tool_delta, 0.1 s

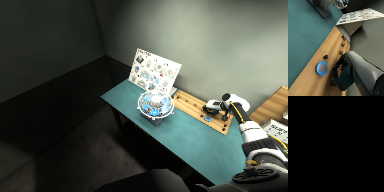R 459 692 497, 15 98 14, -71 1 70, 1, tips 18 34 106, 18 58 108, 7 44 66, -9 41 58, -21 40 53. Base. Head -15 46. Camera 708, 0 72 69, 100 0 0

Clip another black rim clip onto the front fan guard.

R504522460502503495499t500505497i501493497m500500498r500500500l500501498 B500500500 E500500
